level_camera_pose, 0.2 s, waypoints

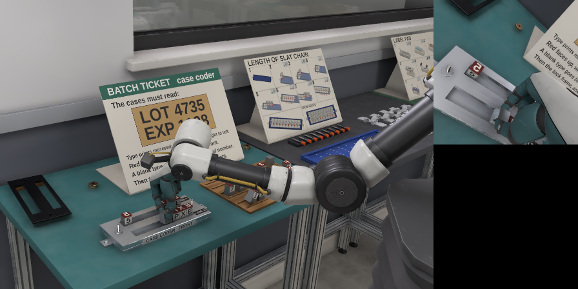R -93 593 1002, 8 99 -10, -62 13 78, 5, tips 15 33 124, 15 61 126, 6 45 63, -10 43 56, -22 42 51. Base. Camera 637, 2 38 92, 100 -5 0
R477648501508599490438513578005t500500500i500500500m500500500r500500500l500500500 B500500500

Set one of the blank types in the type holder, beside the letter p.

R477649500503600495438505578000t502520493i503481493m500499500r500499500l501499500
